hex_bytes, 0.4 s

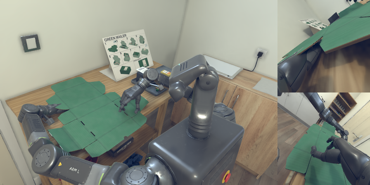R 7 631 757, -22 95 -22, -67 -31 -67, 32, tips 63 48 106, 18 118 113, 4 73 122, -12 51 104, -21 40 79. L -332 705 763, 22 89 39, -44 45 -78, 30, tips 56 -104 74, 26 -143 97, 5 -154 102, -18 -145 97, -40 -123 86. Base. Camera 1531, 5 56 82, 100 -9 0

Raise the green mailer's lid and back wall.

800800800800800800B4977397871183E87C78C81796071F7F4A66726772B11752800800800800800800B00800800800800800800800800800800800800800800800800800800
